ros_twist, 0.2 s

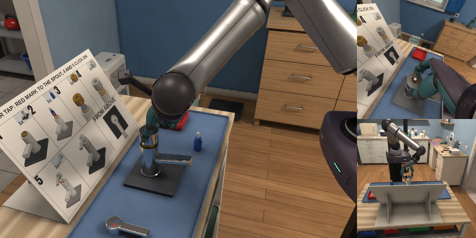R 600 14 157, 40 -8 -91, -20 -98 0, 42, tips 15 17 124, 24 73 125, 6 74 125, -10 40 61, -21 39 55. Base. Camera 478 631 614, 7 -83 -56, -100 -8 0

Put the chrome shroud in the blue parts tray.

twist: {linear: {x: -0.002, y: 0.006, z: 0.157}, angular: {x: 0.00, y: 0.00, z: 0.00}}
gripper: {position: 0.027}
thumb: {thumb_x: 0.000, thumb_y: 0.000, thumb_z: 0.000}
index: {index_x: 0.000, index_y: 0.000, index_z: 0.000}
middle: {middle_x: 0.000, middle_y: 0.000, middle_z: 0.000}
ring: {ring_x: 0.000, ring_y: 0.000, ring_z: 0.000}
little: {little_x: -0.001, little_y: 0.001, little_z: -0.006}
cmd_vel: {linear: {x: 0.000, y: 0.000}, angular: {z: 0.00}}
